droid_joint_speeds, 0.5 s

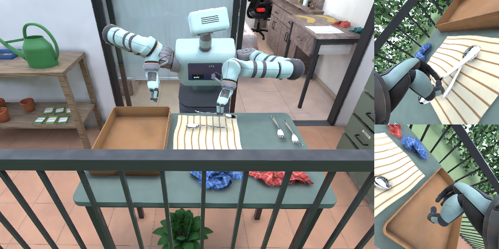R joints 154 81 -113 111 -105 82 -146, 559 -214 972, -13 0 -99, 99 0 -13, 7, tips 15 25 91, 15 54 92, 6 36 62. L joints 109 60 -66 118 97 -94 99, 553 54 890, -1 -6 -100, -96 28 0, 0, tips 15 -30 90, 16 -43 92, 5 -38 54. Torso joints 82. Base. Camera 1416 -46 1468, -81 -4 -59, -3 100 -2

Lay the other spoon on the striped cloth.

[0.00, 0.00, 0.00, 0.00, 0.00, 0.00, 0.00, 0.90, 0.000, 0.000, 0.000, 0.000, 0.000, 0.000, 0.000, 0.000, 0.000, 0.26, -0.23, -0.27, -0.08, 0.10, -0.33, 0.85, 1.00, 0.000, 0.000, 0.000, 0.000, 0.000, 0.000, 0.000, 0.000, 0.000, 0.000, 0.000, 0.000, 0.000]
